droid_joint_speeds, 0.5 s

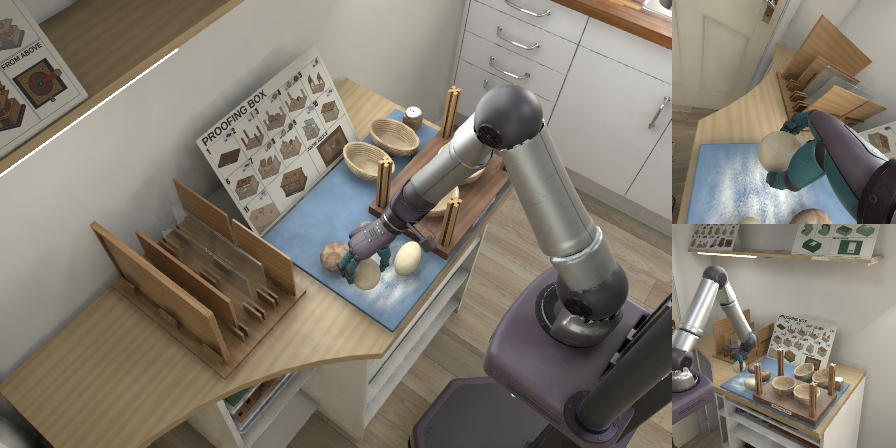R joints -4 41 -6 116 -94 -41 42, 461 120 94, -3 10 -100, 47 88 7, 62, tips 15 9 125, 24 86 126, 6 85 125, -10 41 57, -22 41 52. Torso joints 812. Base. Camera 37 675 1283, 39 -42 -82, -74 -67 -1

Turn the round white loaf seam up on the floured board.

[-0.86, 0.10, -0.41, 0.32, 2.13, -0.25, -1.88, 0.53, -0.003, 0.006, 0.000, -0.001, -0.006, 0.000, 0.000, -0.006, 0.001, 0.001, 0.003, -0.002, 0.000, 0.000, 0.000, 0.001, 0.000, 0.000, 0.000]
